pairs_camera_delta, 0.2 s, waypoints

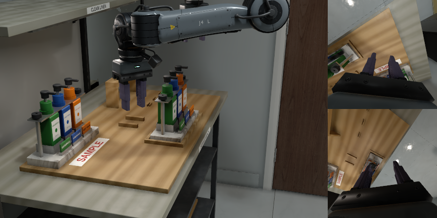R 108 -260 1557, 0 94 33, 92 -13 38, 60. L -82 -15 1154, 1 94 34, -82 20 -53, 37. Base. Camera 580, 0 -94 -34

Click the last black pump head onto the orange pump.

R: position x=+1 y=+2 z=+3 rotation rx=+0.3 ry=-0.3 rz=-0.1 | L: position x=+0 y=+0 z=+0 | base forward=+0 left=+0 turn_left=+0.0
